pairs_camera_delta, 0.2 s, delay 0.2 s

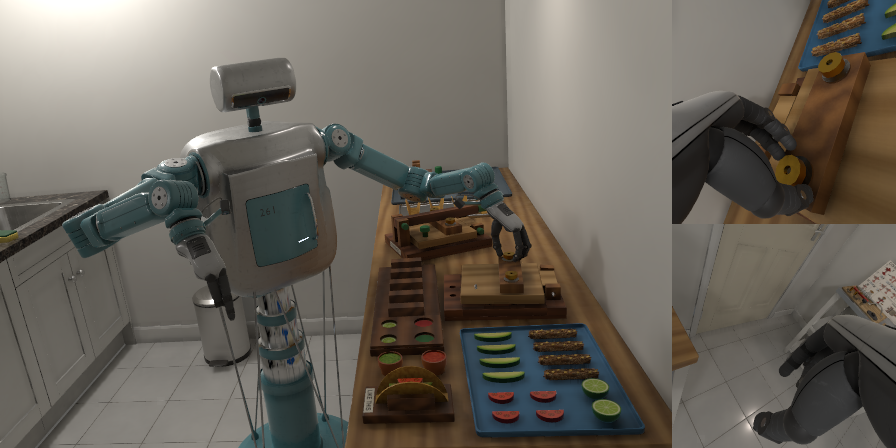R -198 149 1090, 26 89 37, 36 26 -90, 29, tips 15 17 124, 15 77 125, 6 43 74. L 461 80 1606, 10 94 31, -65 -18 74, 38, tips 15 -20 124, 24 -73 125, 6 -73 125. Base. Camera 734, -11 -94 -31

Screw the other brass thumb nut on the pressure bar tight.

R: position x=+0 y=+0 z=+0 grip=-1 thumb thumb_x=+0 thumb_y=+0 thumb_z=+0 middle middle_x=+0 middle_y=+0 middle_z=+0 | L: position x=-2 y=+0 z=+1 grip=-7 thumb thumb_x=+0 thumb_y=-4 thumb_z=+0 index index_x=-1 index_y=+3 index_z=+0 middle middle_x=+0 middle_y=+5 middle_z=+0 | base forward=+0 left=+0 turn_left=+0.0
